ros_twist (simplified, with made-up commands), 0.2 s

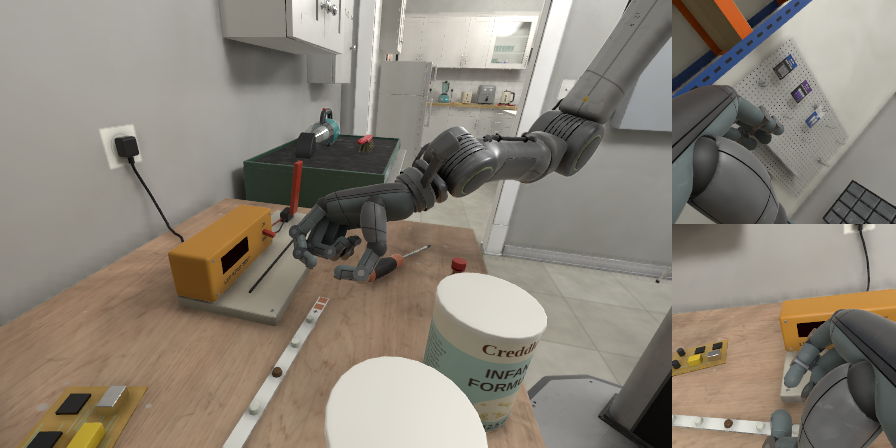R 767 -361 84, 64 29 -71, 50 -86 9, 13, tips 20 34 127, 21 77 129, 7 52 87, -12 47 78, -26 46 70. L 635 337 257, 79 -59 17, -48 -77 -42, 114, tips 18 13 147, 25 -124 148, 5 -124 149, -15 -125 145, -33 -123 122. Camera 943 -74 315, -51 -75 -42, -83 55 3

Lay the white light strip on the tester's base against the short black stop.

right_twist: {linear: {x: 0.125, y: 0.078, z: -0.053}, angular: {x: 0.04, y: 0.13, z: 0.29}}
right_gripper: {position: 0.015}
right_thumb: {thumb_x: 0.000, thumb_y: 0.000, thumb_z: 0.000}
right_index: {index_x: 0.000, index_y: 0.000, index_z: 0.000}
right_middle: {middle_x: 0.000, middle_y: 0.000, middle_z: 0.000}
right_ring: {ring_x: 0.000, ring_y: 0.000, ring_z: 0.000}
right_little: {little_x: 0.000, little_y: 0.000, little_z: 0.000}
left_twist: {linear: {x: 0.000, y: 0.000, z: 0.000}, angular: {x: 0.00, y: 0.00, z: 0.00}}
left_gripper: {position: 0.114}
left_thumb: {thumb_x: 0.000, thumb_y: 0.000, thumb_z: 0.000}
left_index: {index_x: 0.000, index_y: 0.000, index_z: 0.000}
left_middle: {middle_x: 0.000, middle_y: 0.000, middle_z: 0.000}
left_ring: {ring_x: 0.000, ring_y: 0.000, ring_z: 0.000}
left_little: {little_x: 0.000, little_y: 0.000, little_z: 0.000}
